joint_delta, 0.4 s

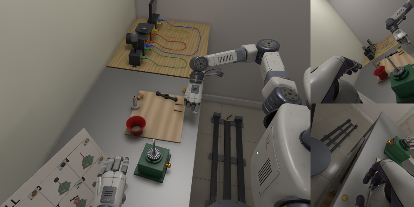R joints 99 90 -104 117 123 -71 -72, 362 -336 42, -1 1 -100, -2 100 1, 14, tips 17 27 106, 17 68 108, 6 43 74, -10 40 66, -21 39 60. L joints 58 52 -38 98 123 -64 -47, 538 149 205, 10 -57 -82, -15 80 -58, 96, tips 15 12 123, 21 -106 124, 4 -106 125, -13 -107 122, -28 -104 102. Torso joints 627. Base. Camera 375 408 835, 17 -67 -72, -97 -24 0

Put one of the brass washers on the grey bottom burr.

R489533496509491507484501t500500500i500500500m500500500r500500500l500500500 L500500500501499500501500 B500500500
